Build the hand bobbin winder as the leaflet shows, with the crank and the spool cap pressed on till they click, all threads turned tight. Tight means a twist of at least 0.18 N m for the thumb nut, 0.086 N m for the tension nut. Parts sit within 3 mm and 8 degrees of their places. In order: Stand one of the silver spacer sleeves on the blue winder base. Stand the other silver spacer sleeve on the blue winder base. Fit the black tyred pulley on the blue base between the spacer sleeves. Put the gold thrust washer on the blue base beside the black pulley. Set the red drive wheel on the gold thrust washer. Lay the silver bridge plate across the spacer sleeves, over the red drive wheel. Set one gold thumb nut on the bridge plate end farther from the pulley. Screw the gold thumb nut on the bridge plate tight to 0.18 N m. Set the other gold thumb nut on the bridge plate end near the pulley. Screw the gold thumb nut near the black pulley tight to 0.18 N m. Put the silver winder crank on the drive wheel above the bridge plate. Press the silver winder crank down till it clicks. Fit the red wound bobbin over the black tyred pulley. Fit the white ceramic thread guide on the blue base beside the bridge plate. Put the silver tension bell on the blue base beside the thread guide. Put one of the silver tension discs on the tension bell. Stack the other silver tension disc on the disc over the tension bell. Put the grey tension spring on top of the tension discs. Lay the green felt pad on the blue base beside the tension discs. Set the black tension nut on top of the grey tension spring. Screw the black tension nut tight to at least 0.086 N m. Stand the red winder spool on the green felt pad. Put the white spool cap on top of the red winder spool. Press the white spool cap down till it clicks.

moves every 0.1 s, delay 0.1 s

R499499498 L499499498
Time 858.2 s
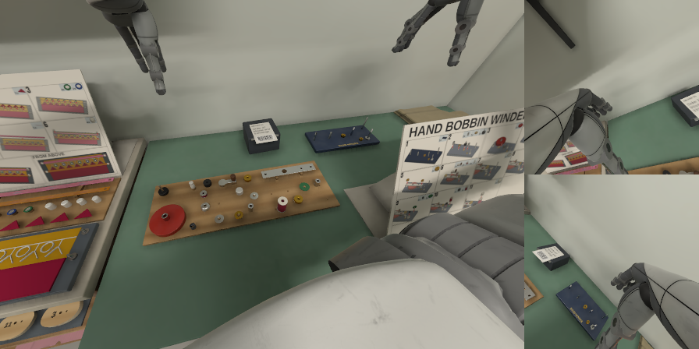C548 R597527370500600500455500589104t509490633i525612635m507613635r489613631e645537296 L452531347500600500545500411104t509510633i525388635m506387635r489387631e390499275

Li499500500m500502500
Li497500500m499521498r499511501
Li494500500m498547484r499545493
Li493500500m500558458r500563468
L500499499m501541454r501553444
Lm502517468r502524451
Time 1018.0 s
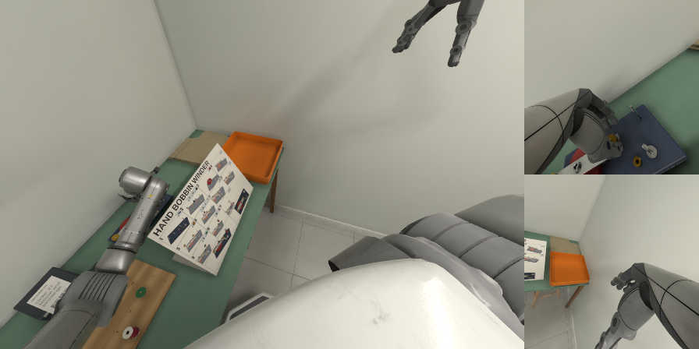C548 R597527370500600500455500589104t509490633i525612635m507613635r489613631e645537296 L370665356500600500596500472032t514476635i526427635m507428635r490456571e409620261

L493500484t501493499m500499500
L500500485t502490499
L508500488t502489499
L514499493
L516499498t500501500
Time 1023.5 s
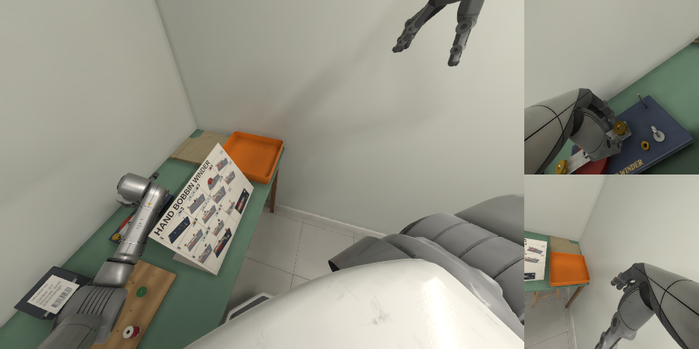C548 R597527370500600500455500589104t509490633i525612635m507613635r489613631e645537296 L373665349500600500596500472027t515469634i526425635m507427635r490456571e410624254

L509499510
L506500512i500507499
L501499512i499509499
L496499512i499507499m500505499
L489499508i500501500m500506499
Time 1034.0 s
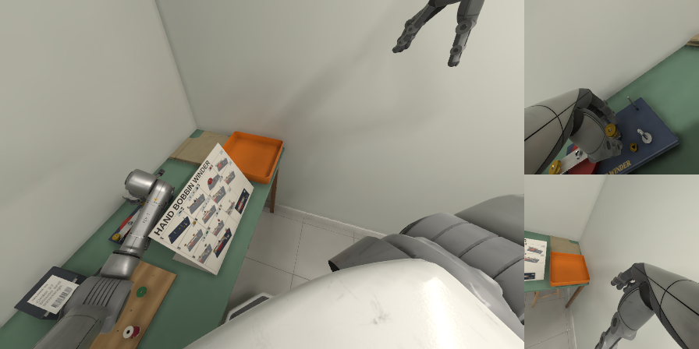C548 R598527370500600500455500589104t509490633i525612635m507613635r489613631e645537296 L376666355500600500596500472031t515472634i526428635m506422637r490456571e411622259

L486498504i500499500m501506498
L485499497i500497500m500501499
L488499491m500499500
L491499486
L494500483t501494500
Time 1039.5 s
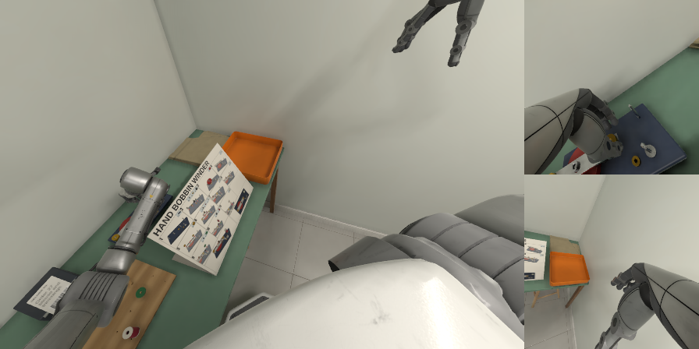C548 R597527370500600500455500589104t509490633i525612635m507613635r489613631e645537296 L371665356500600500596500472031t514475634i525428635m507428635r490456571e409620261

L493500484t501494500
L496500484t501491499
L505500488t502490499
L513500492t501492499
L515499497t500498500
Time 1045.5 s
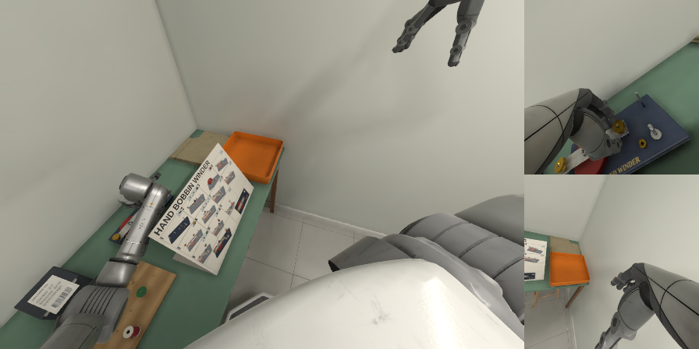C548 R598527370500600500455500589104t509490633i525612635m507613635r489613631e645537296 L374665350500600500596500472029t515469634i526422637m507426635r490456571e410624255

L505500511i499507498
L501499513i499509498
L497499513i499508498m501502500
L490499508i500502499m501505499
L484499503i500498500
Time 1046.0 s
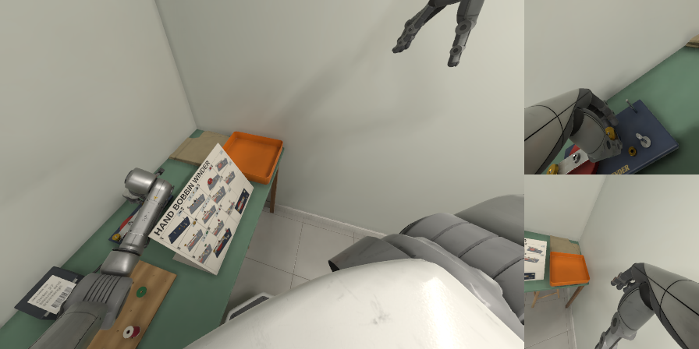C548 R598527370500600500455500589104t509490633i525612635m507613635r489613631e645537296 L374666356500600500596500472028t515471634i525430635m507426636r490456571e411621260

L485499495m500501500
L490499489i500498501
L491499485m500499500
L493500484t501493499
L499500485t502490499
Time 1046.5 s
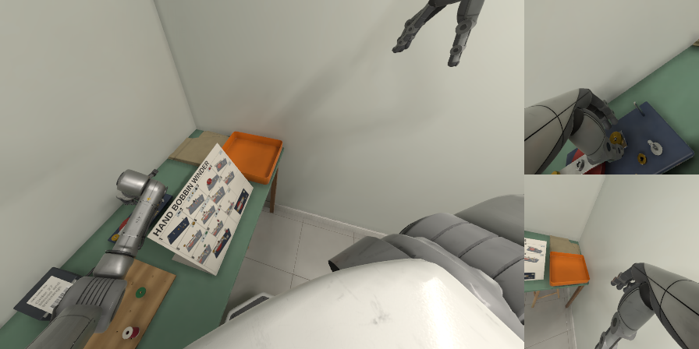C548 R597527370500600500455500589104t509490633i525612635m507613635r489613631e645537296 L369665353500600500596500472036t514479635i525427635m507427635r490456571e408621258

L507500488t502489499
L507499493t501493499
Lt500500501
Lt499503500
hold
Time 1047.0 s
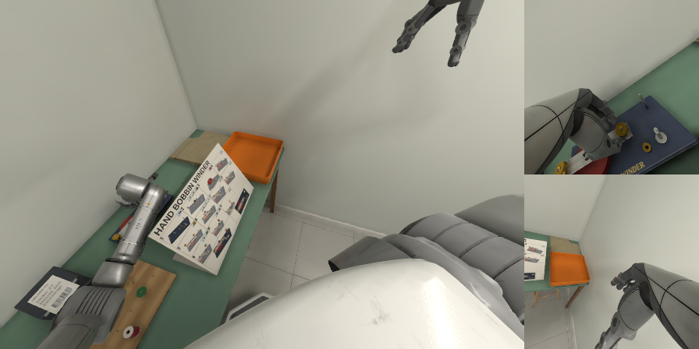C548 R597527370500600500455500589104t509490633i525612635m507613635r489613631e645537296 L371665350500600500596500472026t515469634i525427635m507427635r490456571e409624254

L500500499
L501500502t500501500
L502499505
L503499507
L502500507
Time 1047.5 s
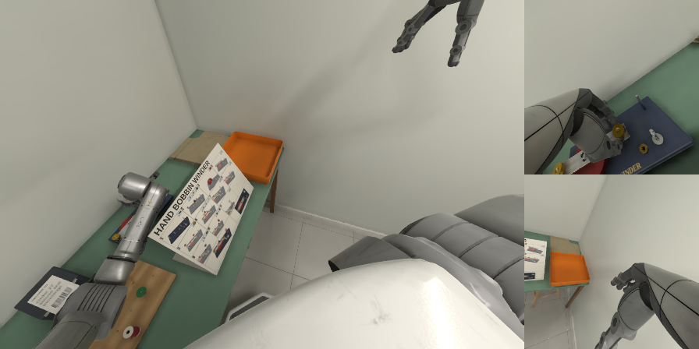C548 R597527370500600500455500589104t509490633i525612635m507613635r489613631e645537296 L372666351500600500596500472029t515472634i525427635m507427635r490456571e409623256

L501499504
hold
hold
hold
Lt500499500i500501500m500501500
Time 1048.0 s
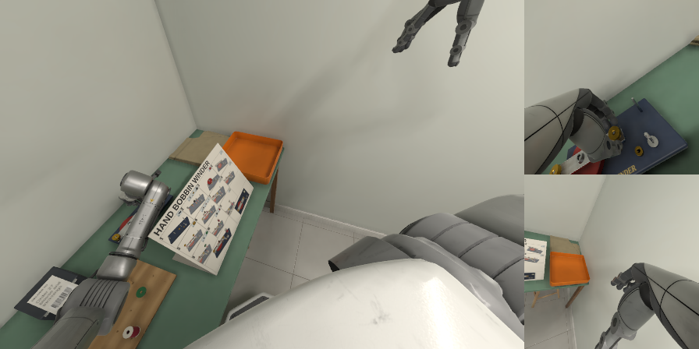C548 R597527370500600500455500589104t509490633i525612635m507613635r489613631e645537296 L373666353500600500596500472029t515472634i525427635m507427635r490456571e410622258

L500500499500501500500t501496500i500505500m500505500
hold
L499499498500503500500t501496500i500505500m500505500
L499499498500522500500t500501500i500505500m500505500e482501483
L499499499500543500500t500494499i500503499m500503499
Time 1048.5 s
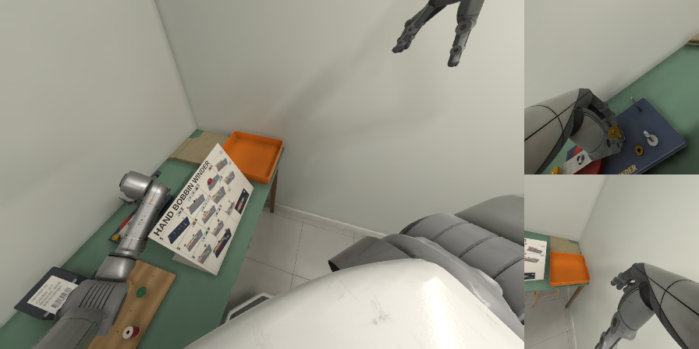C548 R597527370500600500455500589104t509490633i525612635m507613635r489613631e645537296 L373666353500600500594500466021t515469634i525432636m507432635r490456571e409622257

L499499498501554500500t502479493i499509497m499508496r500500498
L500499498501555499500t504465486i498515494m499513493r500500497
L500498499501551499500t504463483i497518493m499514493e457476480
L500498500501544499500t504464484i497520492m500516493r500500497
L500497500501527499500t504465484r500500497
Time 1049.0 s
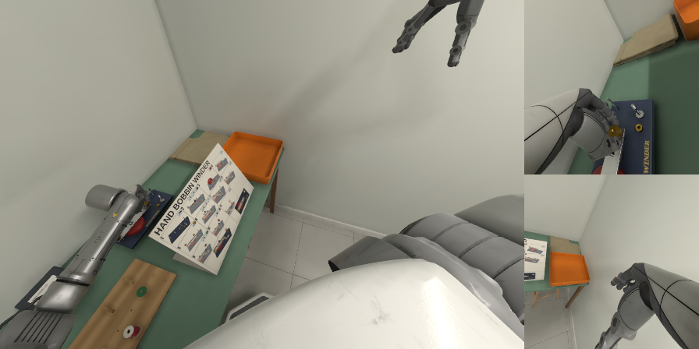C548 R598527371500600500455500589104t509490633i525612635m507613635r489613631e645537296 L373666353499600499522500403016t516466633i526433635m506435634r490456568e387615241

Lt504465484r500500497
Lt504465485m499515493r499500497
L501498500501501499500t504466485i495517493m498514493r499499497
Lt503468487i495517494m498513494r500499497
Lt503469487i496516494r500499497
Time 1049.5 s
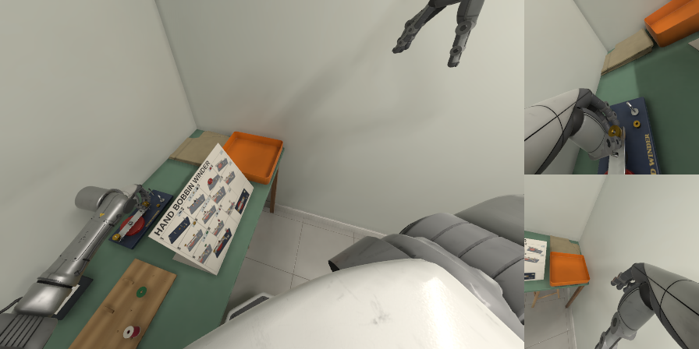C548 R598527370500600500455500589104t509490633i525612635m507613635r489613631e645538296 L373666353499600500514500401016t516466634i526433635m506435634r489456563e384613240

Lt502477492i498512496m500509496r500499499
Lt501492498i500504499m501503499r500500501
Lt500501500i501500500m501500500
Li500499500m500499500
Lm500499500
Lt500499500i500499500m500499500
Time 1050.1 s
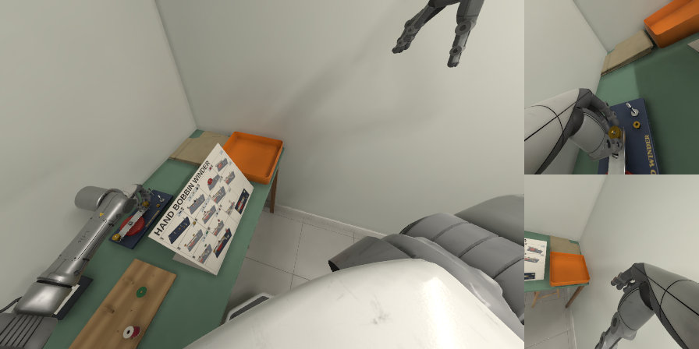C548 R598527370500600500455500589104t509490633i525612635m507613635r489613631e645537296 L373666353500600500514500401021t515470634i526432635m506433635r489455563e384613240

Lt500501500i500497500m500497500
Lt500503500i500495500m500494500r500501503
Lm501494500r500501505
Lm501497500r500501506
Lr500500505
L499499498500501500500
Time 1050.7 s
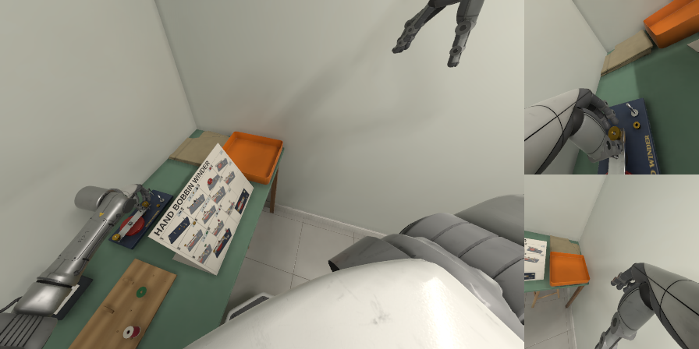C548 R598527370500600500455500589104t509490633i525612635m507613635r489613631e645537296 L373666353500600500514500401029t515472634i526427635m507427635r489456568e384613240

L499499498500497500500r500500502
L500499499500477500500t500499500
L501500499500456500500
L501500499500446500500
L501500499500445500500
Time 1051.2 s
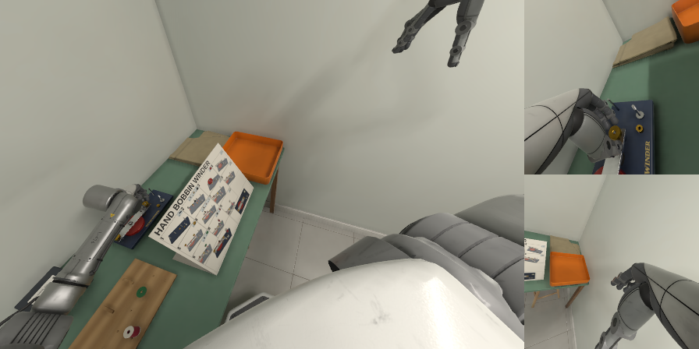C548 R598527370500600500455500589104t509490633i525612635m507613635r489613631e646537296 L373666353500600500544500410029t515472634i526427635m507427635r489456571e392619242

L501500499500444501500e542505540
L501500499499446502500
L500499499499458502500
L501499499499472501500
L501499499499486501500
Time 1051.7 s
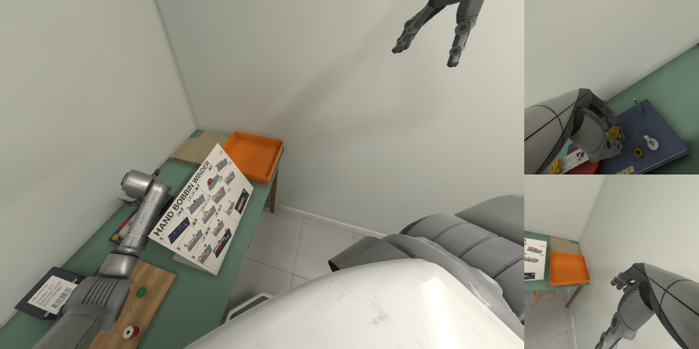C548 R597528370500600500455500589104t509490633i525612635m507613635r489613631e645537296 L372666353501600501599500484028t515471634i526427635m507427635r489456571e412621260

hold
hold
hold
Lt500499500i500502500
Lt501496500i500505500m500504500
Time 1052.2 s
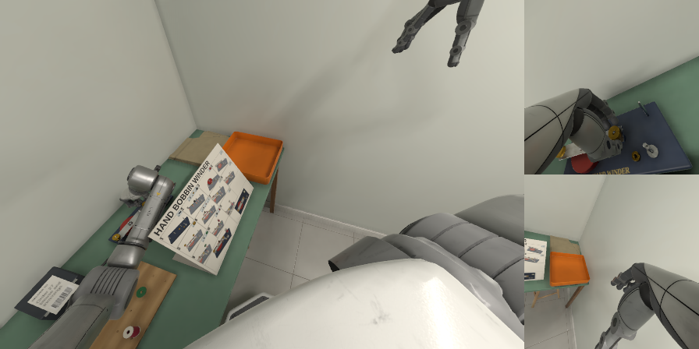C548 R597527370500600500455500589104t509490633i525612635m507613635r489613631e645537296 L373666353500600500600500496028t515471634i526427635m507427635r489456571e414620264

hold
Lt501496500i500505500m500504500
L499499498t500501500i500505500m500504500
Li499501500m500501500
Lt501486496i498507498m500505498r500500499
Lt503470490i497513495m500511495r500500497
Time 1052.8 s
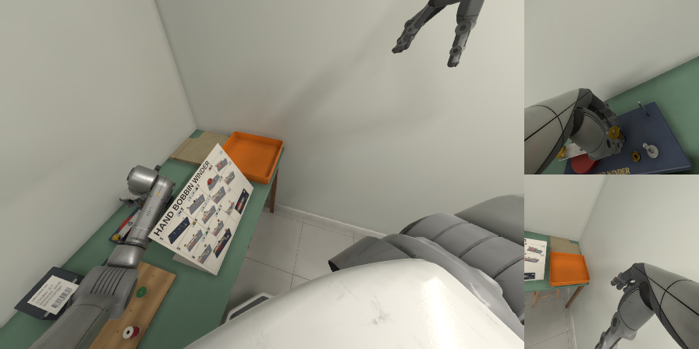C548 R597527370500600500455500589104t509490633i525612635m507613635r489613631e645537296 L372666353500600500600500496022t515470634i526433636m507432635r489456571e414620264

Lt505461483i497519492m499516492
Lt504463483r500500497
L499499499500504500500t504463483i497520492m499516493r500500497
L498499499500523500500t504463483r500500497
L498499498500543500500t504463484r500500497e470510463
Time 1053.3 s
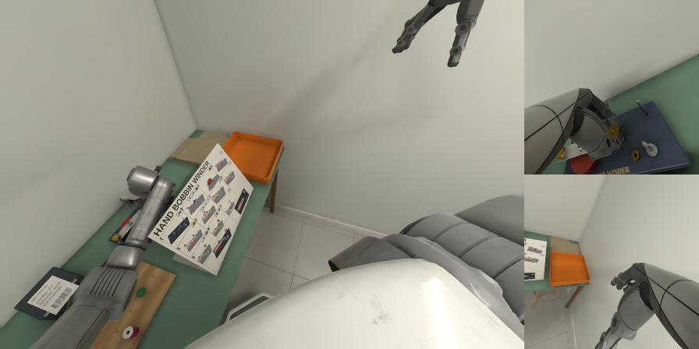C548 R597528370500600500455500589104t509490633i525612635m507613635r489613631e645537296 L373666353500600500599500489016t516466634i526434635m506433634r489456566e414620263

L498499498501553500500t504464484i496518493m500515493r500499497
L498499499501556499500t503466485i496517493m500514493r500499497
L499499499500557499500t503468487i497517494m500512495r500499497
L499499499501555499500t503469487i498516494m501510495r500499498e453477477
L499498500501543499500t502470488m501510496
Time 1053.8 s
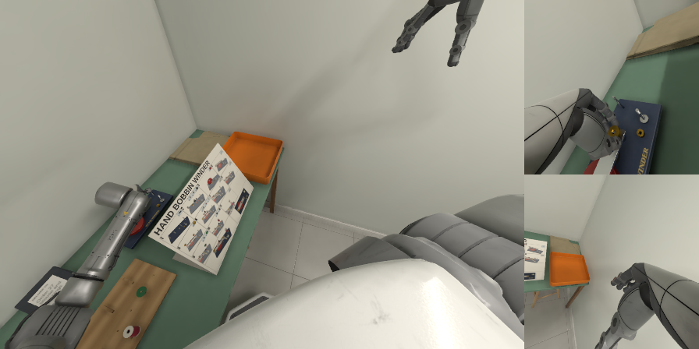C548 R597527371500600500455500589104t509490633i525612635m507613635r489613631e645537297 L372666353499600499539500408015t516466634i527433636m505437633r489455561e391618242

L501498500501529499500t502472489m501506497r500498499
L502498501501515499500t502473489m501504498
Lt501474490m500501499
L504498500501502499500t501475491
Lt501476491
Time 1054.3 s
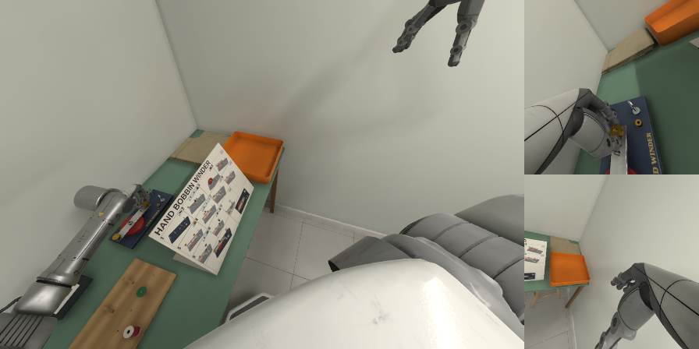C548 R598527371500600500455500589104t509490633i525612635m507613635r489613631e646537296 L372666353499600500514500401014t516465634i527432636m506439633r489453560e385613241

Lt501476491m501500500
Lt501482494i497513496
Lt500494499i499505499m500501500
Lt500501500i500499500m499500500
Lm500499500
Li500499500
Lt500500499i500499500m500498500
L504497500t500502500i500497500m500496500
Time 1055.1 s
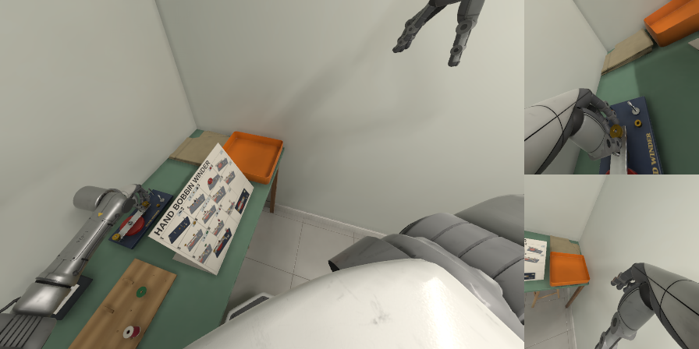C548 R598527370500600500455500589104t509490633i525612635m507613635r489613631e646537296 L372666353499600500514500401018t516468634i527430636m506438633r489453560e384613240

L503493500t499505500i500494500m500492500r500501503
L501488498i499496499m501490500r500503506
L499483492m501491501r500503507
L499481483m501496501r500502507
L498486466t500499500i499500500m501500501
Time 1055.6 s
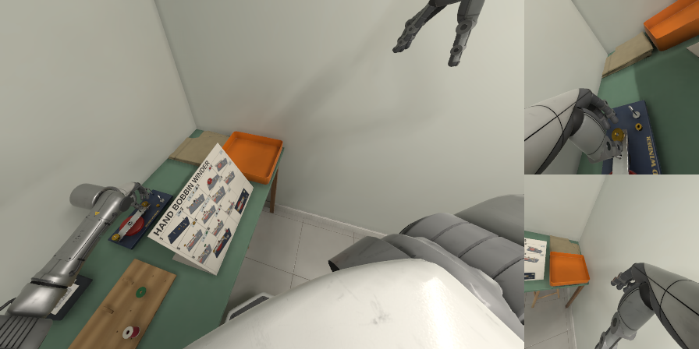C548 R598527370500600500455500589104t509490633i525612635m507613635r489613631e645537296 L373661352499600500513501401032t515473634i526425635m506426634r489456566e383612239

L497492452500499499500r500500503
L497496444i500501500
L497496443500499500500r500500501
L498496443499499500500
L498497444499499499500
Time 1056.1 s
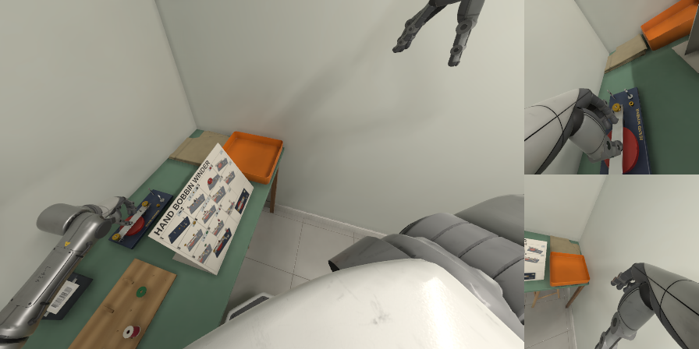C548 R598527370500600500455500589104t509490633i525612635m507613635r489613631e645537296 L372656329499600501515501401030t515473634i526426635m507426635r489456571e378613215

L497497444499499499500
L497497443499499499500
L497497443499499499500
L498497443500499499500
L498500443500498500500
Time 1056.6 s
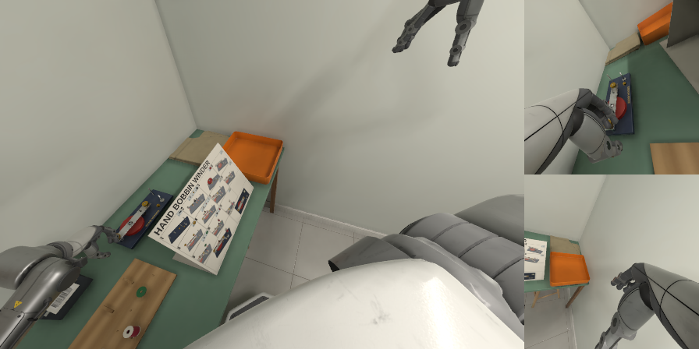C548 R598527371500600500455500589104t509490633i525612635m507613635r489613631e645537297 L371655299499600501517501401030t515473634i526426635m507426635r489457571e377608186

L497504443
L497506444499499499500
L498506444499499499500
L498506444
L497506444499499500500
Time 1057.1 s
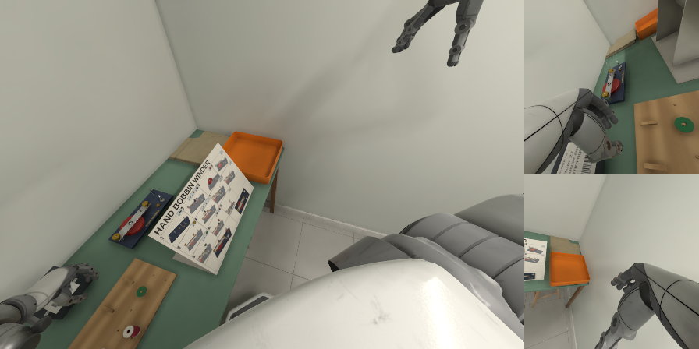C548 R597527371500600500455500589104t509490633i525612635m507613635r489613631e645537297 L370656270500600501519501402030t515473634i526426635m507426635r489457571e383596157

L498506444500498500500
L498507444
L498506445
L497506448499499500500
L498508459
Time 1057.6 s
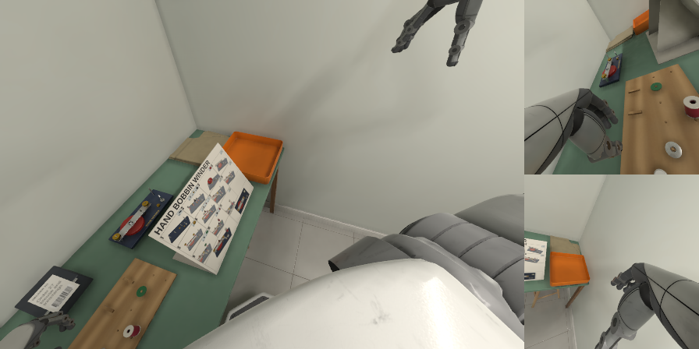C548 R597527371500600500455500589104t509490633i525612635m507613635r489613631e645537297 L369659238500600501521501402030t515473634i526426635m507426635r489457571e396576132

L499510472
L499511485
L499512495
L500508499
hold
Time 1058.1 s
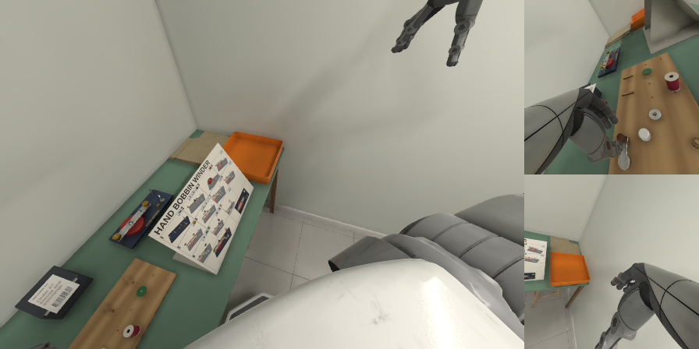C548 R597527371500600500455500589104t509490633i525612635m507613635r489613631e645537297 L368664227500600501522501402030t515473634i526426635m507426635r489457571e399574130

hold
hold
L500504499t500501500m500499500
L500509498500501500500t500493499i499503500m500503500r500500499
L500511498t500500501i500501500m500501500r500500501
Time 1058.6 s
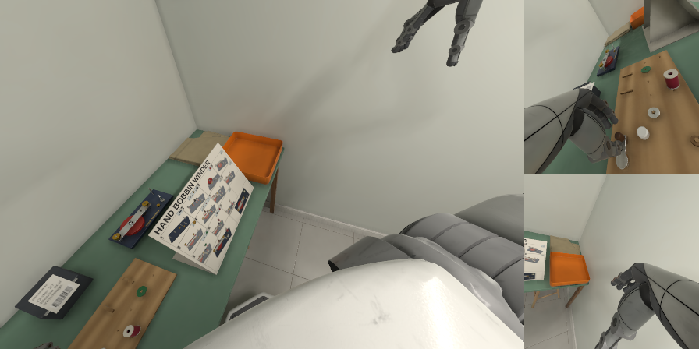C548 R597527371500600500455500589104t509490633i525612635m507613635r489613631e645537297 L368666227500600500522500402031t515473634i526426635m507426635r489457571e399575130

L500511499t500496500i500502500m500502500r500500501
L501509500t501486496i499508498m499507498r500500498
L501507499t500501500i500500501m500500501r500500499
L500503499t499505501i500498501r500500501
Lm500496501r500500501
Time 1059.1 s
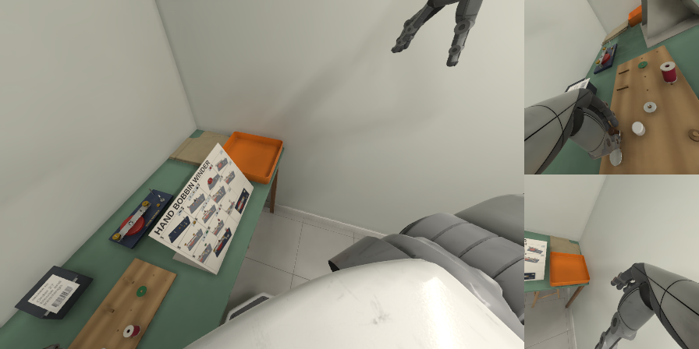C548 R597527371500600500455500589104t509490633i525612635m507613635r489613631e645537297 L369671227500600500521500402019t516465633i525430635m507430635r489457570e399578131

Lm500499500
hold
hold
L500500500
L500500501
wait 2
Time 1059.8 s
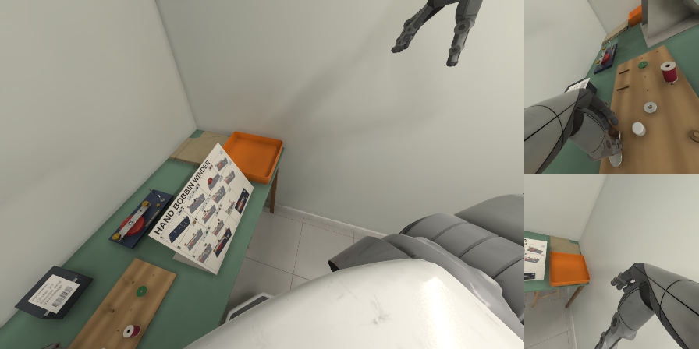C548 R597527371500600500455500589104t509490633i525612635m507613635r489613631e645537297 L369671227500600500521500402027t515471634i525428636m507428635r489457571e399579131

hold
L500499499500501500500t501496500i500505500m500503500
Lt501494500i500506500m500505500
L500500500i500507500m500505500
Lt501495500i500507500m500505500
Lt501496500i500507500m500505500
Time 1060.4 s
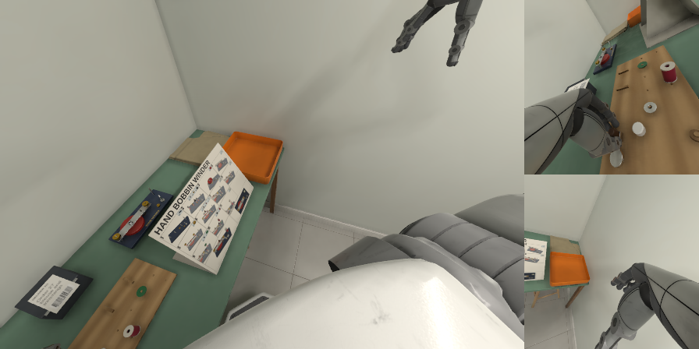C548 R597527371500600500455500589104t509490633i525612635m507613635r489613631e645537297 L369671227500600500520500402016t516466634i526435636m507433635r489457571e399578131

Lt501496500i500507499m500505500
Lt500498500i500507499m500503500
Lt500494498i499503498m500503498
L500500499500499500500t501487496i499504498m500505497r500500497
Lt502484495i498505498m499506497
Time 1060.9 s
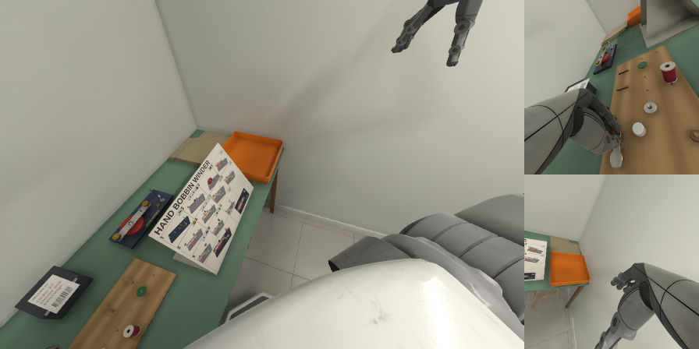C548 R597527371500600500455500589104t509490633i525612635m507613635r489613631e645537297 L369671227500600500520500402008t516463634i526441635m507437635r489457571e399578131

Lt501488496i499505498m499505497r500500497
Lt501489496i499506498m500506497r500500497
L500499499t501489497r500500497
L500495499t500490497r500500497
L500489500t501489497r500499497
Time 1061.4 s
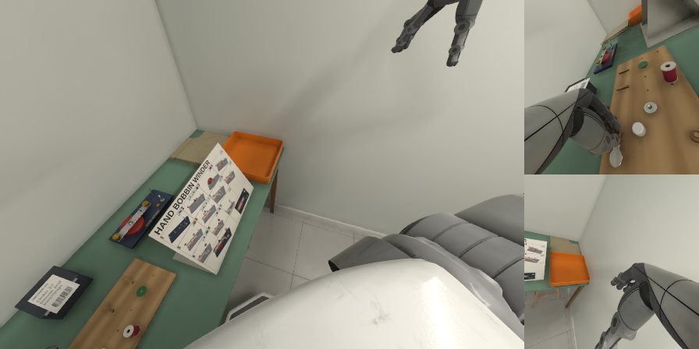C548 R597527371500600500455500589104t509490633i525612635m507613635r489613631e645537297 L369671227500600500521500402006t517462634i526442635m507436635r489456566e399579131

L500483504t501489497m499506498r500499497
L500479510t501489497i498504499r500499497
L500478524t501489497r500499498
L500478538t501489496r500499498
L500478545t500489496r500499499
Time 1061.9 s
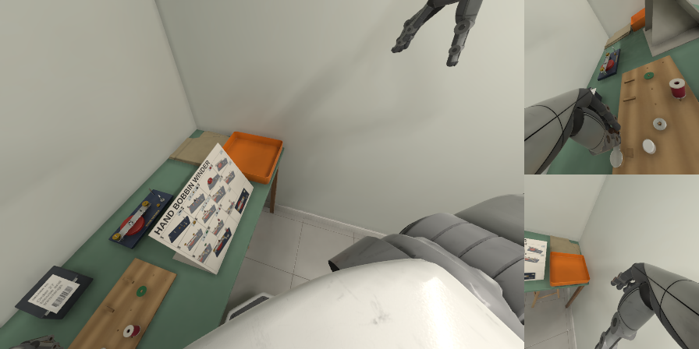C548 R597527371500600500455500589104t509490633i525612635m507613635r489613631e645537297 L369660237500600500521500402006t517461634i525441636m506436635r489455561e394578134

L500477546t500489496r500499499
L500478546t500490497i499506498
L501481547t500490497
L501488548t500489496m500507497
L500495550t500488496
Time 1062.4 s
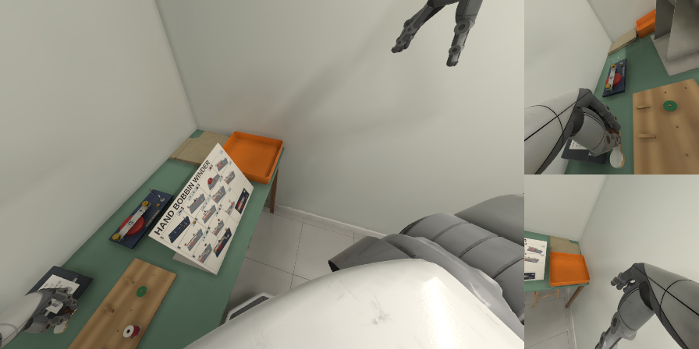C548 R597527371500600500455500589104t509490633i525612635m507613635r489613631e645537297 L369651260500600500521500402006t517461634i526442636m506436635r489454560e384585147

L500498550t500487496m500507497
L501499551t500485495i498507497m500508496
L501499550501499500500t500484494m500509496
L501500550t500484494i498508497
L500501550t500484494
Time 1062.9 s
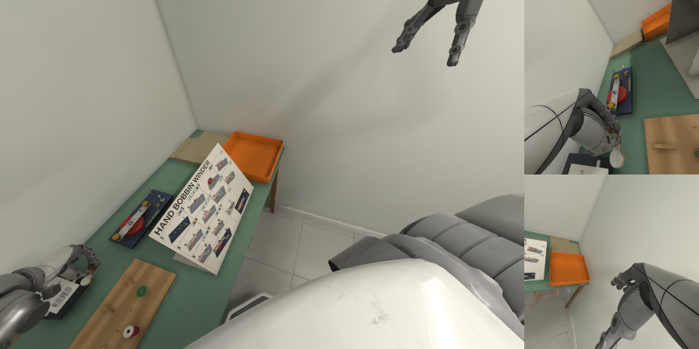C548 R597527371500600500455500589104t509490633i525612635m507613635r489613631e645537297 L369651288500600500522500402006t517461634i526442635m507437635r489454560e376599172

L500502550t500484494
L500503550t500484494
L501503550t500484494
L501503550t500484495i498507497
L500503549t500484495
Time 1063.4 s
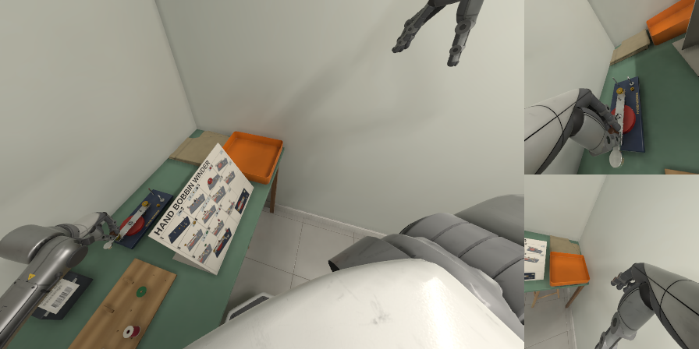C548 R598527371500600500455500589104t509490633i525612635m507613635r489613631e645537296 L369653316500600500522499402006t517461634i526442635m507437635r489454560e374608200

L500503547t500484494
L500503543t500484494
L500505532t500484494
L500508520t500484494
L499510508t500484494
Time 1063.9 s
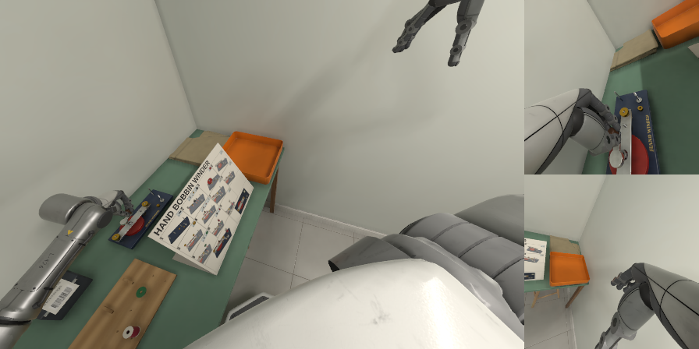C548 R598527371500600500455500589104t509490633i525612635m507613635r489613631e645537296 L369655338500600499522499402006t517461634i526442635m507436635r489454560e377610224

L499510501t500484494
L499507498t500487496i499506498m499508497
Lt499489497i499505499
Lt499489497m500507497
Lt499489496m500507497
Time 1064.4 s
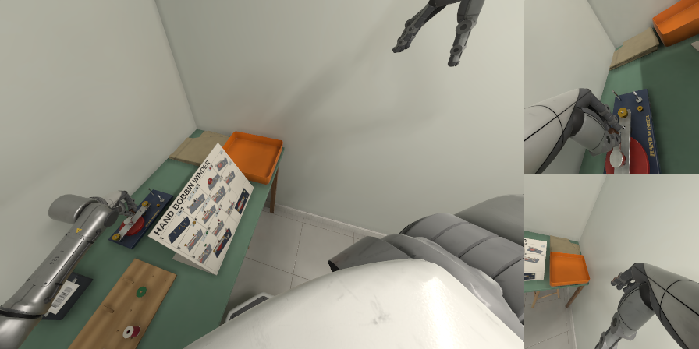C548 R598527371500600500455500589104t509490633i525612635m507613635r489613631e645537296 L369659340500600500522500402006t517462634i526442636m506437635r489454560e379612227

Lt499488496i499504498
L500501498501501500500t499488496
L500503498501503500500t499488496
L500504498t499488496
L499504499500501500500t499488496
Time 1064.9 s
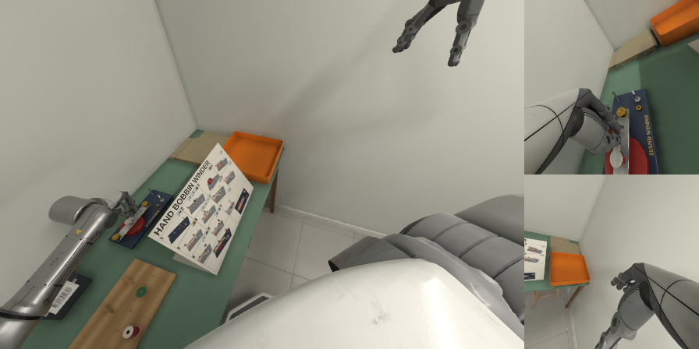C548 R598527371500600500455500589104t509490633i525612635m507613635r489613631e645537296 L369660340500600501519501402006t517462634i526442635m507437635r489454560e379612226

L500503499t499488496
Lt499488496
Lt499488496
Lt499488496
Lt499491498i499503499m500505498
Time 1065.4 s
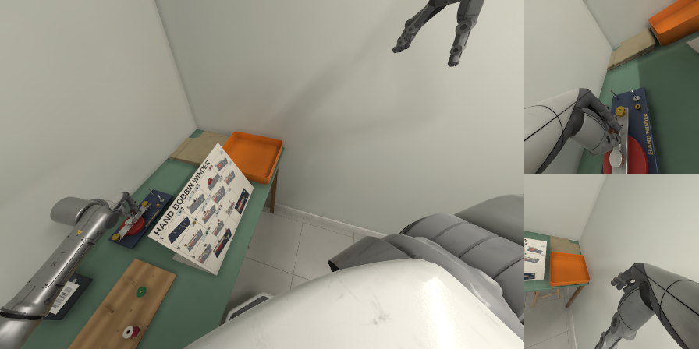C548 R598527371500600500455500589104t509490633i525612635m507613635r489613631e645537296 L369661340500600501519501402006t517462634i526442635m507437635r489454560e379612226

L499499499500501499500t500497499i500501499m500502499
Lt500501500i500499500m500499500
L499500499500500500500
Li500499500m500499500
Lt500501500i500499500m500499500
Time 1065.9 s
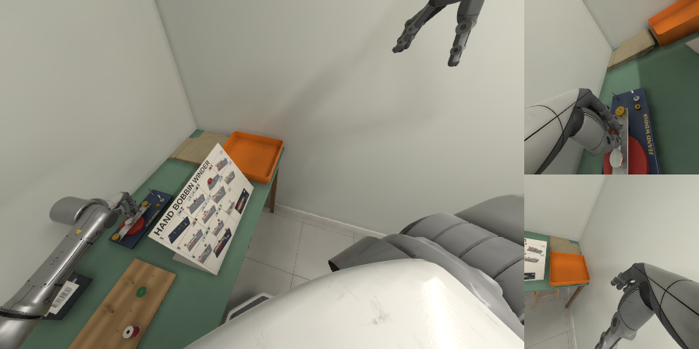C548 R598527371500600500455500589104t509490633i525612635m507613635r489613631e645537296 L369661340500600501518501402009t516463634i526441635m507435635r489454560e379612226

L500498498t500503500i500497500m500497500
L500493498t499507500i500490500m500493500r500501503
L499487498500499500500i500489500r500502506
L499482498500495500500t499503500m500497500r500503507
L499481497500489500500i499497500r500502507
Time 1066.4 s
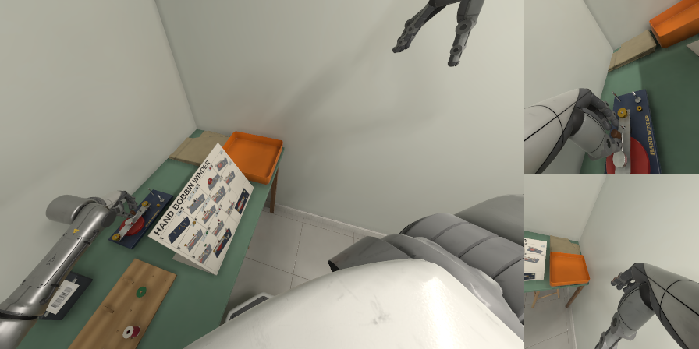C548 R598527371500600500455500589104t509490633i525612635m507613635r489613631e645537296 L369657339500600501520501402024t515470634i526431635m507428636r489455564e378611226

L498487494500480500500m500501500
L497494490500471500500r500500503
L497498489500467500500
L496500489500466500500
L496500490499466500500r500500501
